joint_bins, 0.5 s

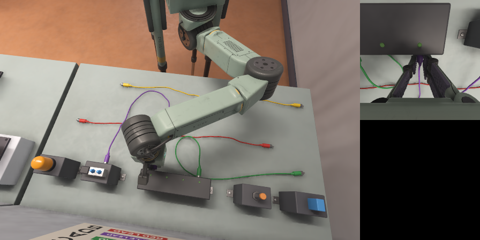R joints -20 107 80 96 76 95 -56, 681 -267 63, 8 -3 -100, -38 -92 0, 14. Torso joints 580. Base. Camera 793 -204 677, -37 8 -93, 24 97 -1

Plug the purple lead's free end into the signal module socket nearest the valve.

128 128 128 128 128 128 128 64 128 128 128 128
